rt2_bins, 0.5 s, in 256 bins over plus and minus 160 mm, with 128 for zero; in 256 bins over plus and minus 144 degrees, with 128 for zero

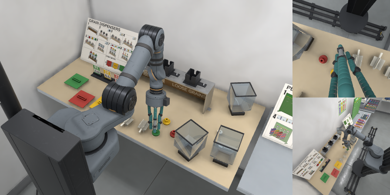R 443 -74 82, -32 -16 -93, -82 54 19, 31. Base. Camera -351 -510 1164, 62 38 -69, 52 -86 -1

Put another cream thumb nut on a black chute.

0 187 136 155 128 128 162 255 128 128 128
